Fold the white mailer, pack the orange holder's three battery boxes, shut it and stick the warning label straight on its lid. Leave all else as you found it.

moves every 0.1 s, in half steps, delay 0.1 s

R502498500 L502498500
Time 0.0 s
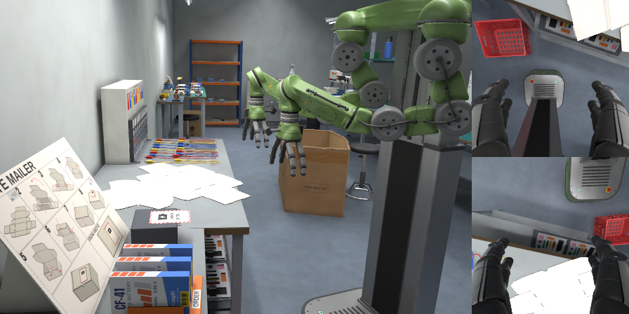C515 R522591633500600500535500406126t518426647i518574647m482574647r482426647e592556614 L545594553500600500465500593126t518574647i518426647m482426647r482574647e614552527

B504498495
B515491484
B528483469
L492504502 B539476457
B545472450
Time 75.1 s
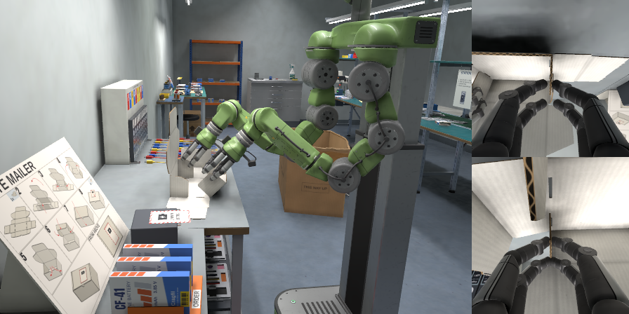C515 R456606606437577499502500400000t518494646i518507647m482504644r482496644e561596621 L481602554431572500501501400005t518508647i518488647m482488647r482512647e587594532

Ri498471482 L500500500t501499500i500503500m500505500r500494500
Ri498471482r500525485 L491502500499500494500i500500499m500505500r500495500
Ri498471482 L480504501500500487500t500493497i500508497m500505497r500494497
Ri498471482 L475506499501498484500t500486493i500517492m500515492r500486492
Ri498471482r500524486 L475508499499500485500t500481489i500526486m500523486r500477485
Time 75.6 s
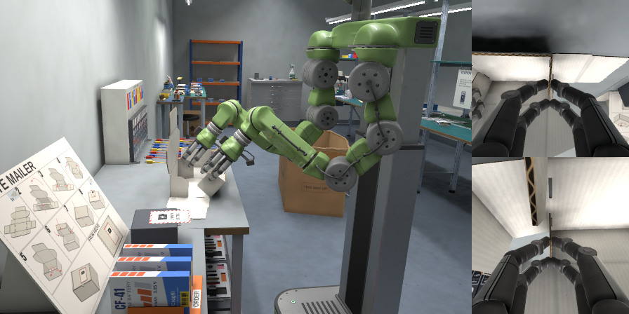C515 R456606606437577499502500400000t518494646i518507647m482504644r482496644e561596621 L479602554434575500501501400000t519506647i518490647m482493647r482506647e583593533

Ri498471482r500525486 L477508498498500483500t500481489i500527485m500523486r500477485
Ri498471482 L479508497500500482500r500478487
Ri498471482 L479510497500500482500t500482490i500526486
Ri498471482 L478510500500500482500
Ri498471482 L478512500501500484500
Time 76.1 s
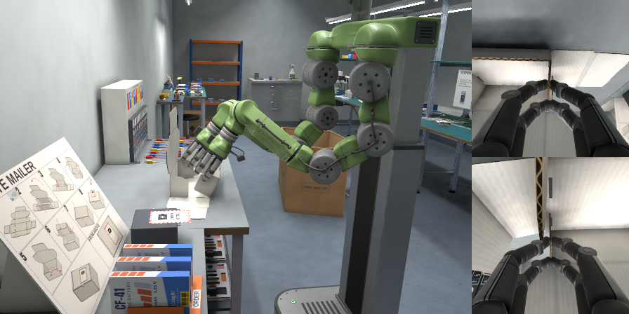C515 R456606606437577499502500400000t518494646i518507647m482504644r482496645e561596621 L473604553447585499502500400000t518503646i518491646m482494645r482504645e571588536

Ri498471482r500525485 L479512497501500484500
Ri498471482 L479514499501500484500
Ri498471482 L479514499501500484500
Ri498471482r500524486 L481516498498500483500
Ri498471482r500525485 L483516497499500485500
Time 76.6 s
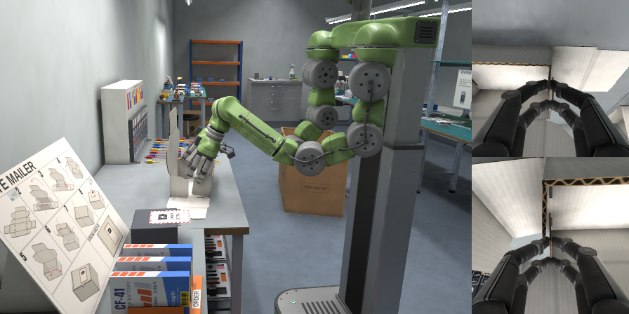C515 R456606606437577499502500400000t518494646i518507647m482504644r482496645e561596621 L468606553460592500502501400000t518503646i518491646m482494645r482504645e560582537

Ri498471482 L488518499500500491500
Ri498471482 L496518500
Ri498471482r500524486 L500514500
Ri498471482r500525485
Ri498471482
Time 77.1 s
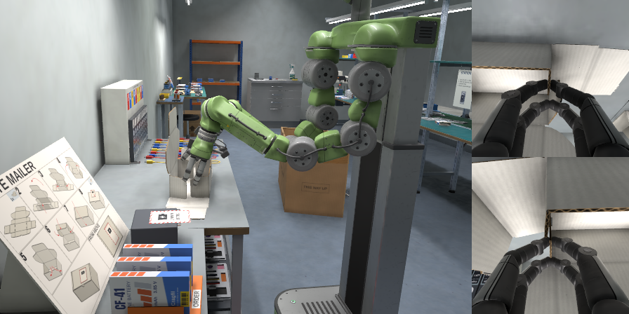C515 R456606606437577499502500400000t519494646i518507647m482504644r482496645e561596621 L465608553467595500502501400000t518503646i518491646m482494645r482504645e554579538

Ri498471482
Ri498471483
Ri498471482r500524486 L504512498500500504500
Ri498471482r500525485 L506510499499500512500
Ri498471482 L508510498499500521500
Ri498471482 L508510498500500527500
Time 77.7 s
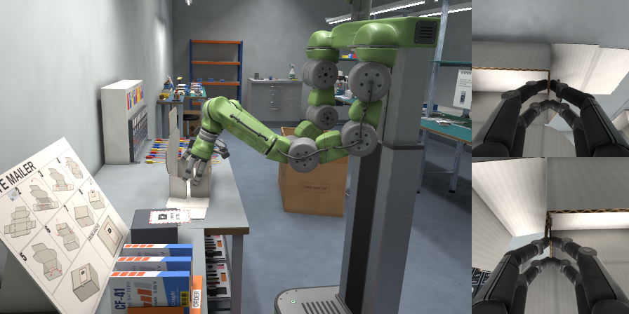C515 R456606606437577499502500400000t518494646i518507647m482504644r482496645e561596621 L465608553462593500502501400000t518503646i518491646m482494645r482504645e558583537

Ri498471482r500524486 L510510497499500530500
Ri498471482r500525485 L510510497499500530500
Ri498471482 L507510496499500525500
Ri498471482 L505510497499500516500
Ri498471483 L504510500500500509500
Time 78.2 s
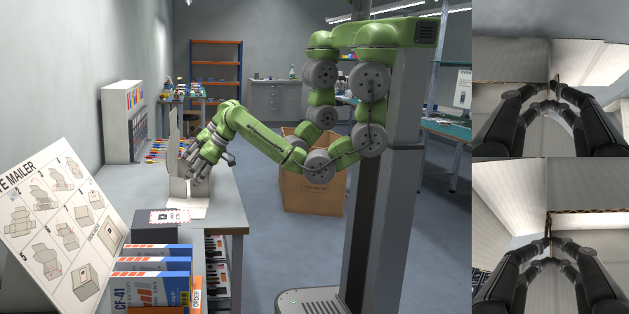C515 R456606606437577499502500400000t518494646i518507647m482505644r482495645e561596621 L466607552443582499502501400000t518503646i518491646m482494645r482504645e569590535

Ri498471482r500524486
Ri498471482r500525485
Ri498471482
Ri498471482
R503514501i498471482r500524486 Lt500483491i501527486
R502510499i498471482r500525485
R500506500i498471482
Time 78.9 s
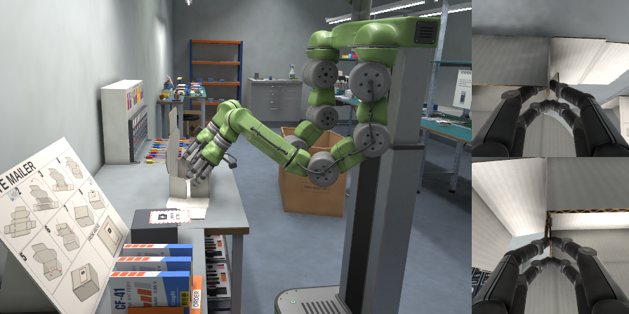C515 R456606606437577499502500400000t519494646i518507647m482505644r482496645e561596621 L466607552440580499502501400000t518503646i518491646m482494645r482504645e571591535

R498500501500500496500i498471482
R500498500i498471482
R502498499i498471482
Rt501519490i498471482 Li501527486
Ri498471482m500476486 Li501527486
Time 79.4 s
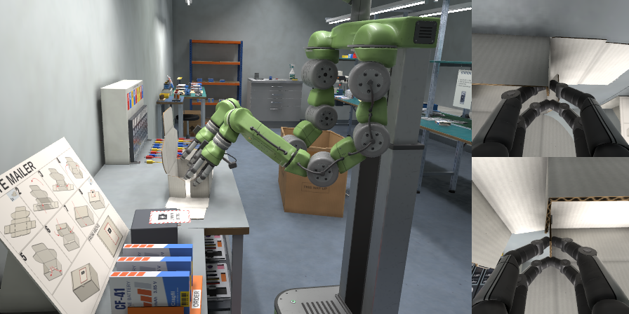C515 R455605606438578499502500400000t519494646i518507647m482505644r482496645e559595621 L466607552440580499502501400000t518503646i518491646m482494645r482504645e571591535

Ri498471482 Li501527486
Ri498471482 Li501527485
R502502499i498471482 L504508498t500487494i501521490m500517491r500483491
R502506499i498471482 L504504498t500496498i500507497m500506497r500494497
R504512498i498471482 L505498497t500501500i500499500m500499500r500501500
R506516499i498471482 L501496497499504503500t500501500i500499500m500499500r500501500
R506520499i498471482 L496496496498506505500t500502500i500499500m500499500r500501500
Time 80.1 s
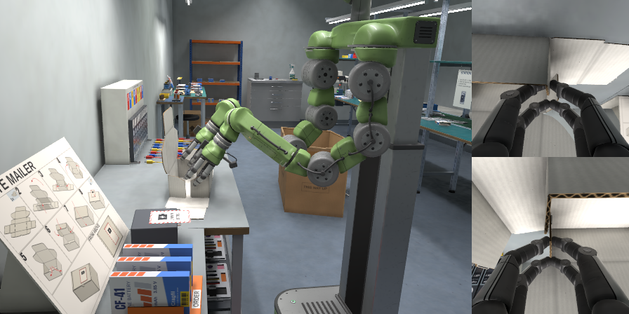C515 R456606606438578499502500400000t519494646i518507647m482505645r482495645e560595621 L467607552440580500502501400000t518505647i518489647m482492646r482506646e571591535

R504520498i498471482 L487498497t500502500i500498500m500498500r500502500
Ri498471483 L481500498t500507500i500495500m500495500r500505500
R502518499i498471482 L469500500t500513500i500489500m500488501r500512501
Ri498471482 L458500501t500517500i500485500m500483501r500517501
Ri498471482 L460502509t500517500i500483500m500481501r500521501
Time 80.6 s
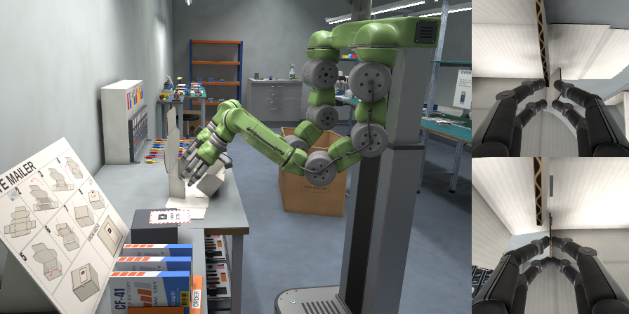C515 R456606606437577499502500400000t519494646i518507647m482505644r482495645e561596621 L461606551438579500499500400018t518515647i518482647m482485646r482513646e568590535

Ri498471483 L468502520t500512500i500489500m500488500r500520500
Ri498471482 L482500531i500496500m500494500r500516500
Ri498471482 L495500536r500511499
Ri498471482 L501500529
Ri498471482 L502500517r500502500
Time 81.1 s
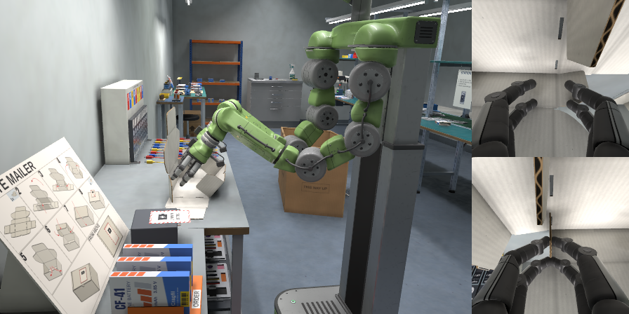C515 R456606606437577499502500400000t519494646i518507647m482505644r482495645e561596621 L456607558438579500500500400045t518530647i518470647m482470647r482537646e562588538

Ri498471483r500525486 L500500509r500499500
Ri498471482r500525485 L501500502r500497501
Ri498471482 L503498492r500496501
Ri498471482 L507496483r500495501
Ri498471482 L522490471r500496500
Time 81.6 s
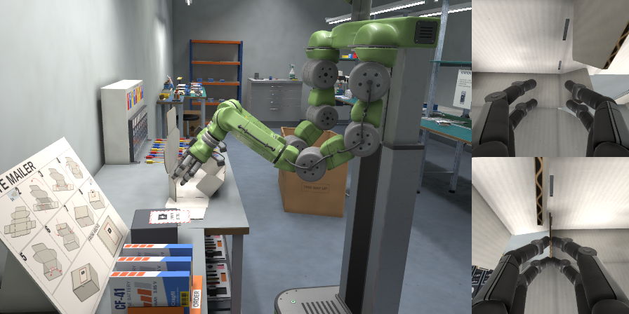C515 R456606606437577499502500400000t519494646i518507647m482504644r482495645e561596621 L456607558438579500500500400045t518530647i518470647m482470647r482535646e562588539

Rt500519490i498471483r500525486 L539484467r500496500
Ri498471483 L562480476
R502518499i498471482 L575480489500500504500
Ri498471482r500526485 L572486498500500509500
Ri498471482 L563494500500500513500
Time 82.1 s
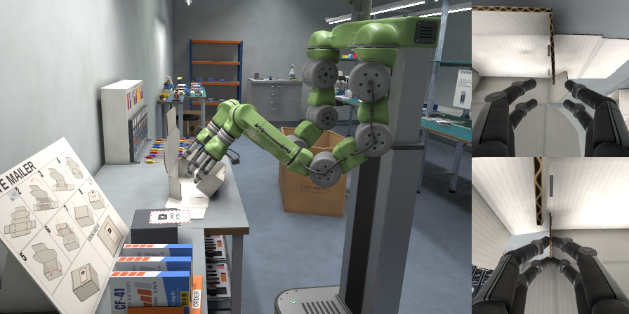C515 R456606606437577499502500400000t519494646i518507647m482504644r482496645e561596621 L470602553436577501499500400045t518530647i518470647m482470647r482530647e572591535

Ri498471482 L545498500499500512500
Ri498471482 L529500499499500507500
Ri498471483 L512498501500500504500
Ri498471483 L503500501
Ri498471482r500525485
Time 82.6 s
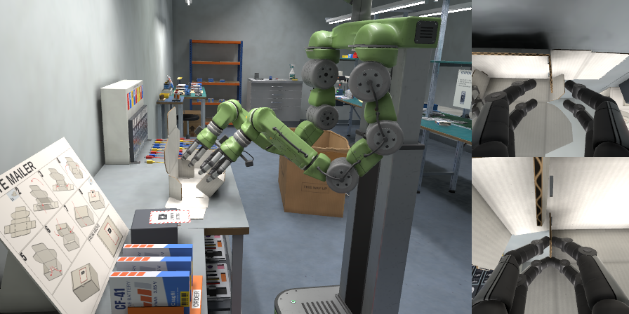C515 R456606606437577499502500400000t519494646i518507647m482504644r482496645e561596621 L478601553430571501499500400045t518530647i518470647m482470647r482530647e585594532

Ri498471483
Ri498471483
Ri498471483
Ri498471483 L496502500501500497500t500504500i500496500m500496500r500504500
Ri498471482 L488502499500502496500
Ri498471483 L476502496499506494500
Ri499471483 L462504495500510491500
Ri499471483 L452508488499514489500
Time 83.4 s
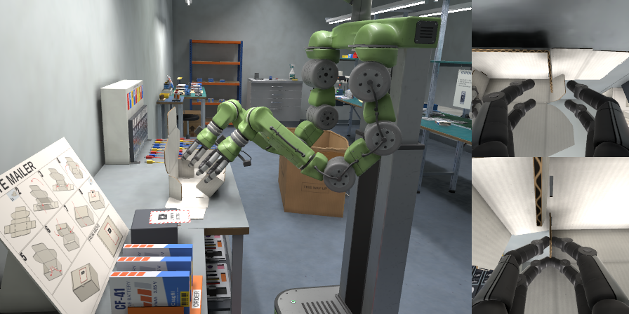C515 R456606606437577499502500400000t519494646i518507647m482504644r482495645e561596621 L476602552432574502497500400051t518534647i518467647m482467647r482533647e582594533

Ri499471482 L449512483498518487500
Ri499471483 L451516478498520487500
Ri499471483 L453518472499520489500
Ri499471483 L455518478498518492500
Ri499471483 L458514487500514496500
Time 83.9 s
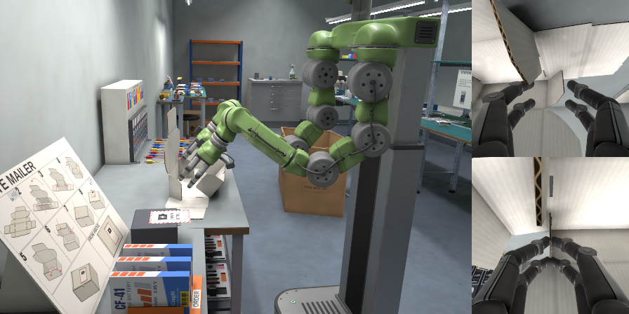C515 R456606606437577499502500400000t519494646i518507647m482504644r482495645e561596621 L463605548442580511481500402052t518534647i518466647m482467647r482534647e568590532

Ri499471483 L465508497499508498500
Ri499471483 L474502502500504500500
Ri499471483 L487500504500502500500
Ri499471482 L496500502
Ri499471482
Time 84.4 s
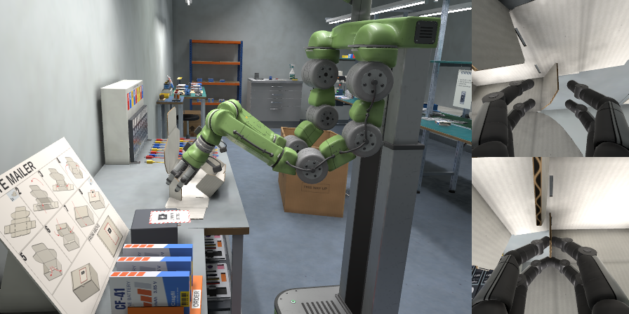C515 R456606606437578499502500400000t519494646i518507647m482504644r482495645e561596621 L455608547445582516474501404052t518534647i518466647m482467647r482534647e560587531

Ri499471483
Ri499471483
Ri499471483 L499500503
Ri499471483 L499500507
Ri499471483 L501498515
Ri499471483 L504498525
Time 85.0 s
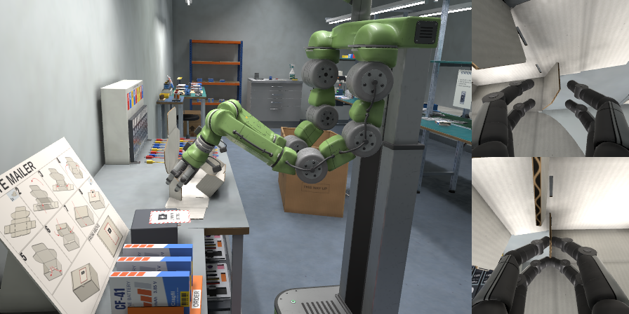C515 R456606606437578499502500400000t519494646i518507647m482504644r482494645e561596621 L455608548445582515474501403052t518534647i518466647m482467647r482534647e560587532

Ri499471483 L505498533500496500500
Ri499471483 L508500534500490500500
Ri499471483 L508500534498482501500
Ri499471483 L504500531500474500500
Ri499471483 L502498530500470500500
